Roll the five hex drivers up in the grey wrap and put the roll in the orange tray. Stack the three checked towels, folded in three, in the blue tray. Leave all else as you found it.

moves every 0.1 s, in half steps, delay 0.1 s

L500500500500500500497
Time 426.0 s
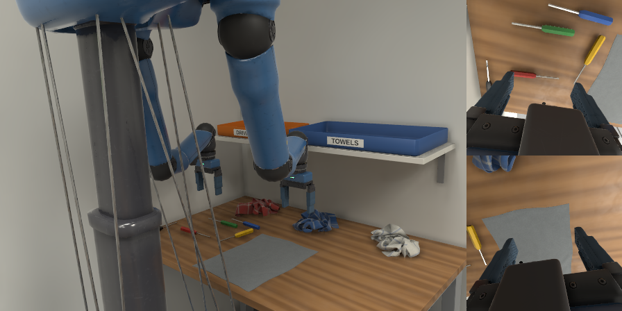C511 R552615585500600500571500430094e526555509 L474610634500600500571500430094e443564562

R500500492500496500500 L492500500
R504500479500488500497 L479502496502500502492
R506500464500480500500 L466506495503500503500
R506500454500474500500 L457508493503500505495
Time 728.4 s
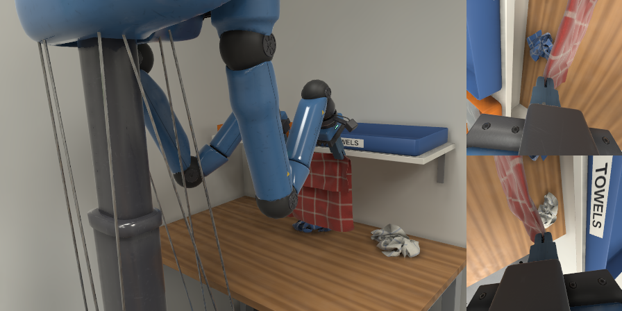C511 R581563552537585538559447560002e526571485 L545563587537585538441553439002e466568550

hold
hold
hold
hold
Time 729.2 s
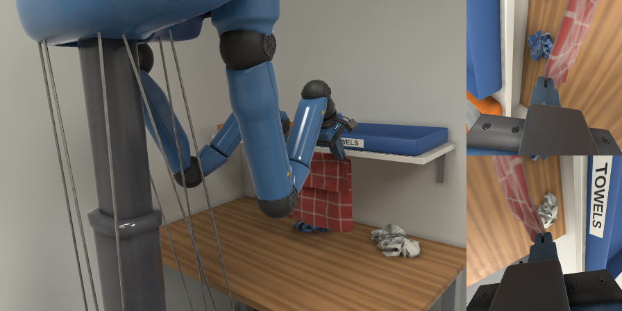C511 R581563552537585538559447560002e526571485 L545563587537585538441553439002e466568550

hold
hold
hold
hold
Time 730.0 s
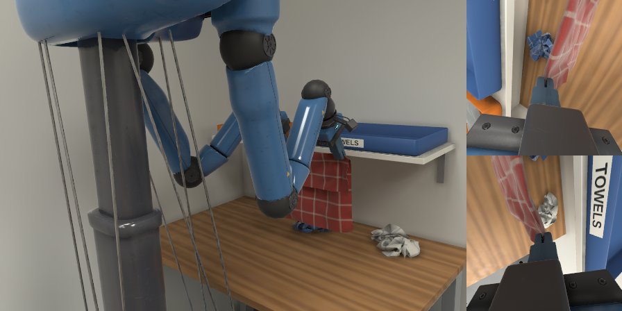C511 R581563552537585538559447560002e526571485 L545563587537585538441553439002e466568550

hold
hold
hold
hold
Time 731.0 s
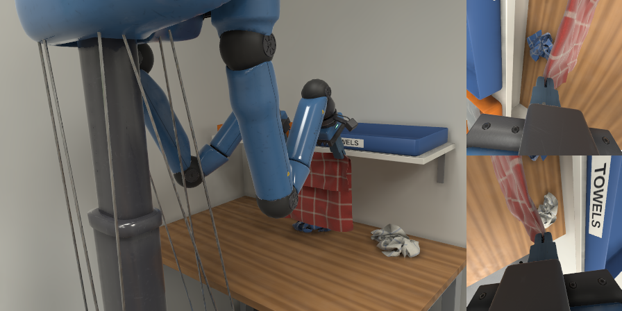C511 R581562552537585538559447560002e526571486 L545562587537585538441553439002e467568550

R500452498e500456500 L500454500e500456502
R498446498e504456507 L498448500e507456503
R498452500e503458505 L500450500e505458503
R500462500e500460500 L500460500e500460500
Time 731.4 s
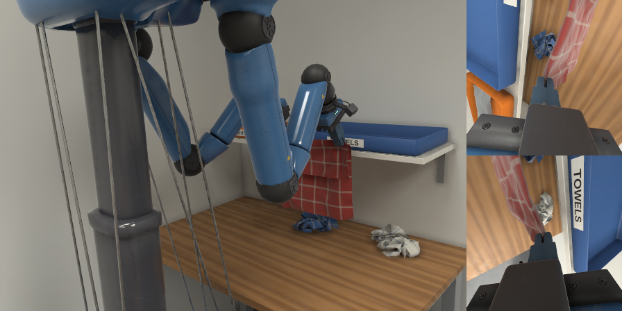C511 R580551552537585538559447560002e526562486 L545551587537585538441553439002e468559551

R502462500e500460498 L500464500e498462500
R500464500e497462497 L500466500e496462499
R500474500e492466492 L500476498e489466498
L498490498
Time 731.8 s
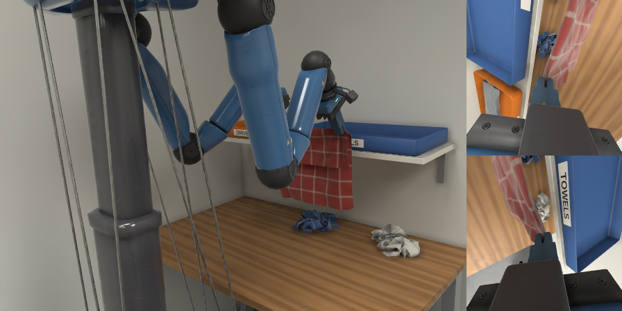C511 R581543552537585538559447560002e526553486 L545544587537585538441553439002e467550551

hold
hold
hold
hold
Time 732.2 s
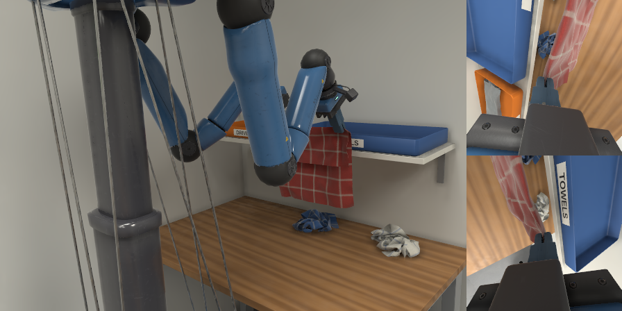C511 R581543552537585538559447560002e526551485 L544543587537585538441553439002e466548550

hold
hold
hold
L500498500
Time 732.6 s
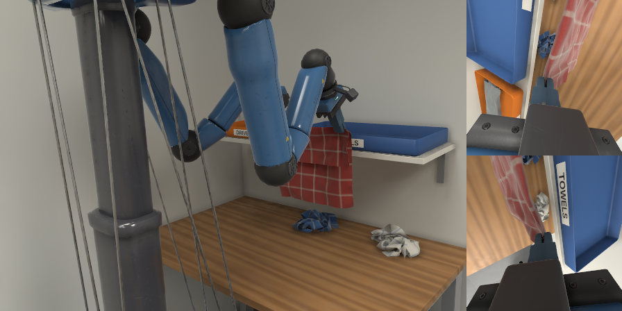C511 R581543552537585538559447560002e526551485 L545543587537585538441553439002e466548550

hold
hold
hold
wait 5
R505478503505500495500 L507478503503500495500
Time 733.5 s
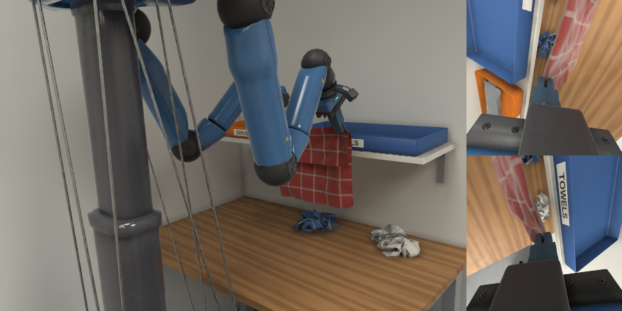C511 R581543552537585538559447560002e526551485 L545543587537585538441553439002e466548550

R511454506510500492500 L513454505508500490500
R518434508513500487500 L518432508513502487500
R525418511515500484500 L525418511517502486500
R528414514517500484500 L527414512519500484500
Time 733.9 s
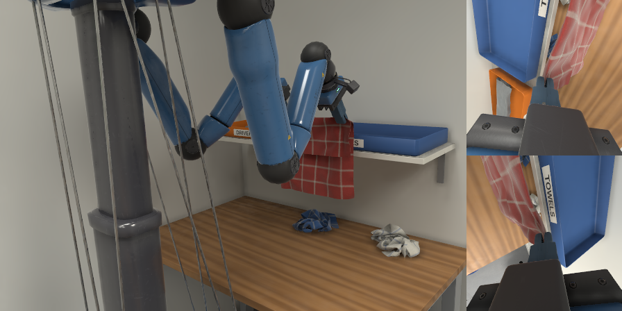C511 R583534553542580543556439557002e528550488 L547534588542580543444560443002e470546551

R530414516518500482500 L530414514518500482500
R530416516518500482500 L530416516518500482500
R530416516519500484500 L530416516519500484500
R529412518517500484500 L531412518517500484500
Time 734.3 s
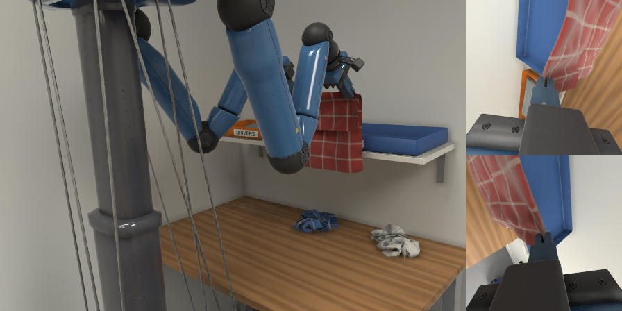C511 R591513557553565554546424547002e537545497 L555513592553565554454576453002e482540552

R531410520515502484500 L531410520515500486500
R533412521513502487500 L531414522513500487500
R536418523513500487500 L534420523513500487500
R539438526512500489500 L539438526512500487500
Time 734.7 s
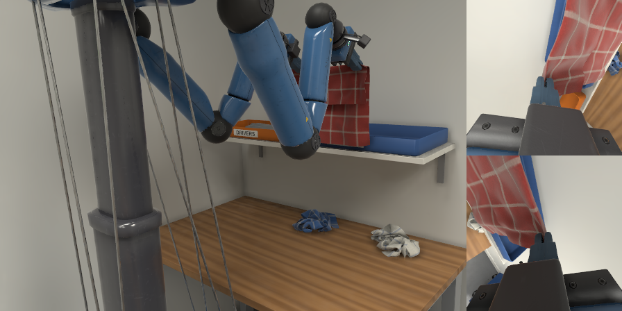C511 R597495560559554560538416538002e545539505 L561496595559555560461584461002e490534553

R541460530508500492500 L543458529508500492500
R551476536502500498500 L551474536502500500500
R556488541495500505500 L556488541495500505500
R547502537492500510500 L545504537490500508500
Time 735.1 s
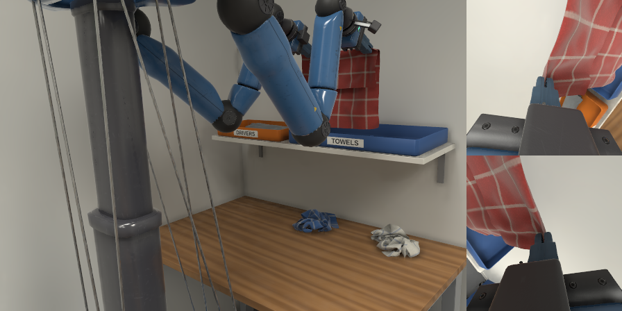C511 R608485568561549562534413535002e554530512 L572485603561549563465587465002e500525558

R533516530490500510500 L533516530488500509500
R522532524488500511500 L522532524488500511500
R514544515488500511500 L514544515488500511500
R506544507490500508500 L506544509490500508500
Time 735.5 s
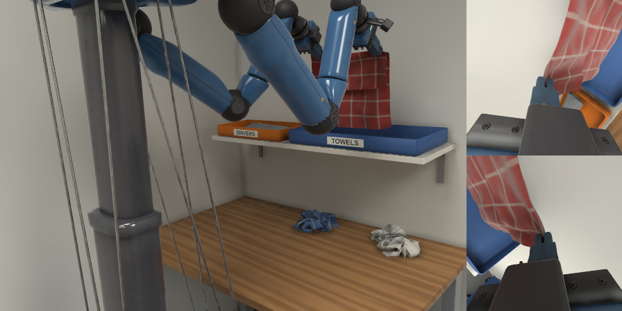C511 R616490575557559558542419542002e557527514 L580490610556559558458580458002e502521563

R500536502493500508500 L502536502493500508500
R500520500497500505500 L500520498497500505500
L500506498
hold
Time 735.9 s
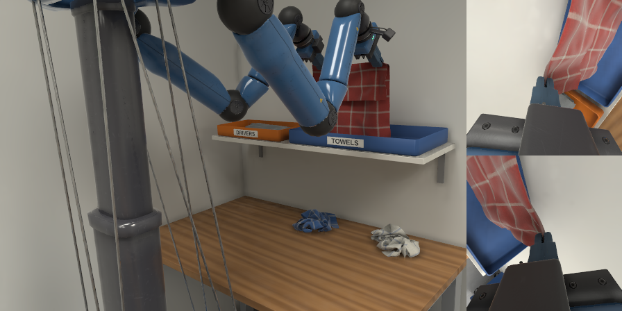C511 R616497576554564555545423545002e556528513 L580497611553564555455577454002e501521563

hold
hold
hold
R498498500 L498498498
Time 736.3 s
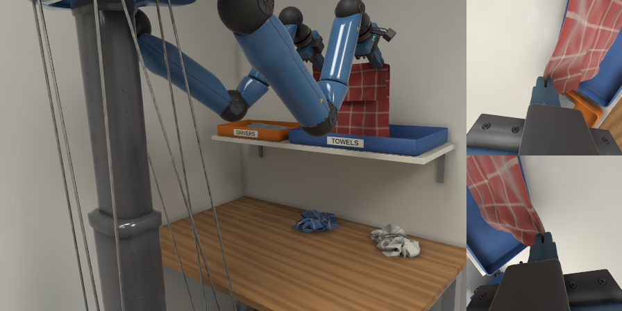C511 R617497576554564555545423545002e556527513 L581497611553564555455577454002e501521563

R498498500 L498496498
hold
hold
hold
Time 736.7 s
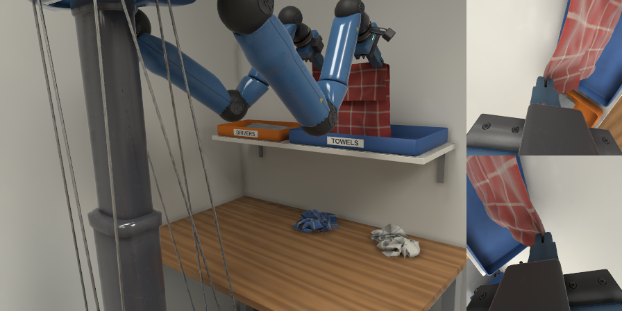C511 R616497576554564555545423545002e556527513 L580497611553564555455577454002e501521563

hold
hold
hold
hold
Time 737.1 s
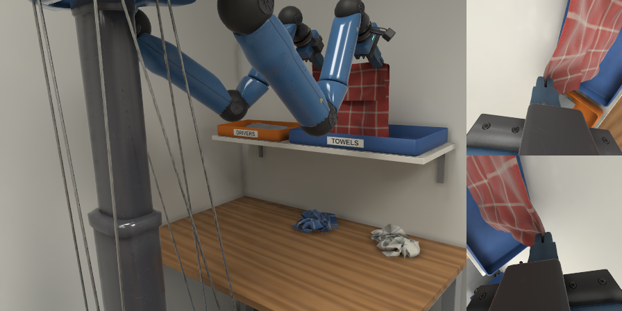C511 R616497576554564555545423545002e556527513 L580497611553564555455577454002e501521563

hold
hold
hold
hold
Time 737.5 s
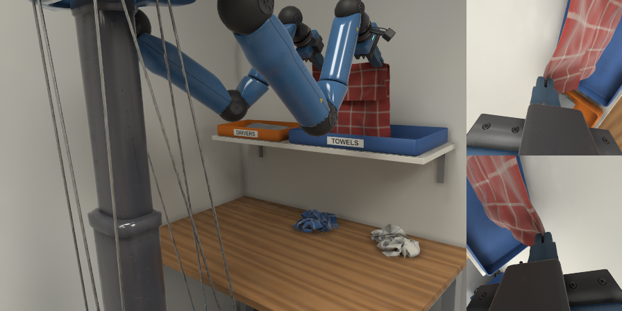C511 R616497576554564555545423545002e556527513 L580497611553564555455577454002e501521563

hold
hold
hold
hold
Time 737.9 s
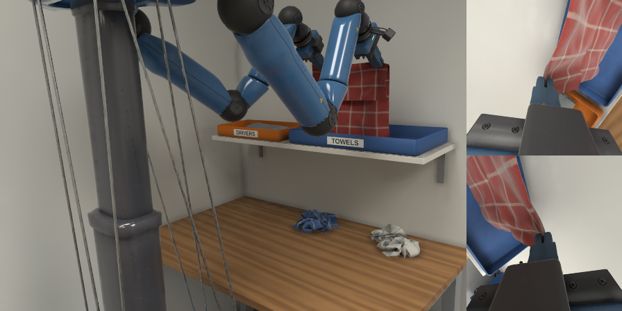C511 R616497576554564555545423545002e556527513 L580497611553564555455577454002e501521563

hold
hold
hold
hold
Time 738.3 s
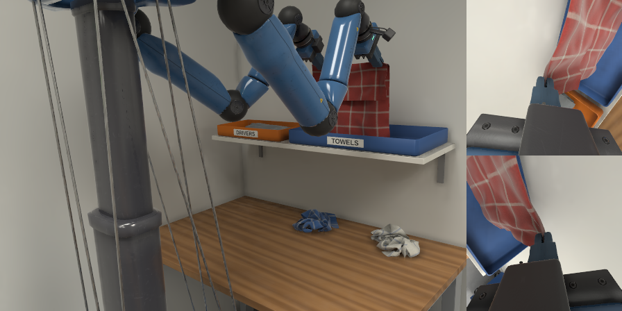C511 R616497576554564555545423545002e556527513 L580497611553564555455577454002e501521563

hold
hold
hold
hold
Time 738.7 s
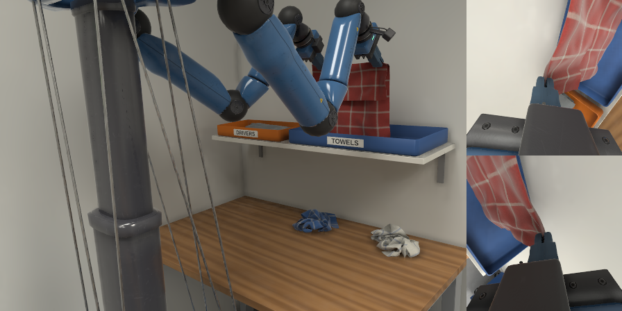C511 R616497576554564555545423545002e556527513 L580497611553564555455577454002e501521563

hold
hold
hold
hold
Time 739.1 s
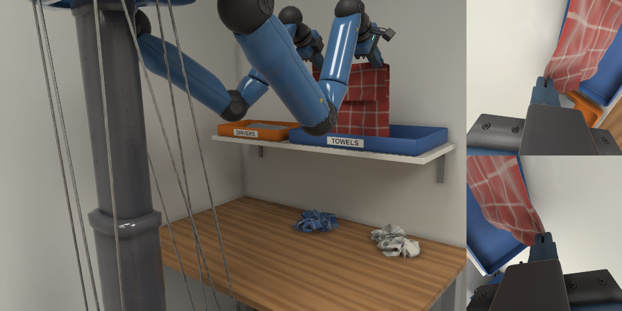C511 R616497576554564555545423545002e556527513 L580497611553564555455577454002e501521563

hold
hold
hold
hold
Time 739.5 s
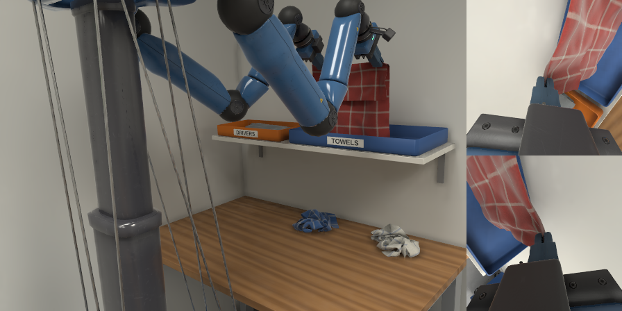C511 R616497576554564555545423545002e556527513 L580497611553564555455577454002e501521563

hold
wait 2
R500510500498500500500 L500510500498500500500
R502522502496500501500 L501522504
R505530505497500503500 L504530507497500503500
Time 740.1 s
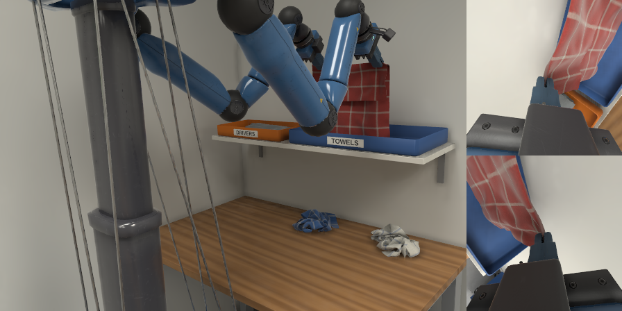C511 R616498576554564555545423546002e556528513 L580497611553565555455576454002e501522563

R510532508497500505500 L508534510495500505500
R515532513 L514532515
R519528520498500502500 L519528520498500502500
R522526524497500503500 L521526522
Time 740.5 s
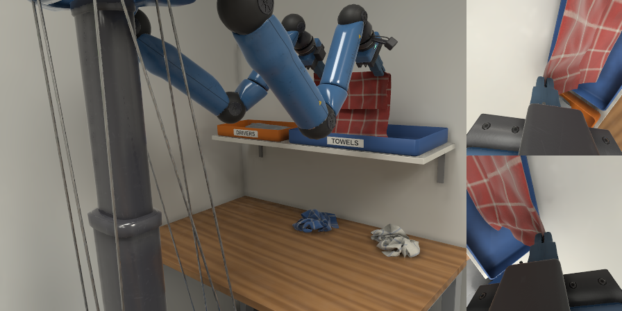C511 R619504578552567553547425547002e555529512 L582504613551567553453574452002e500523564

R522526524 L522526524498500500500
R522528524498500500500 L522530526496502501500
R524530523 L522532526
R524532525498500502500 L524532523498500502500
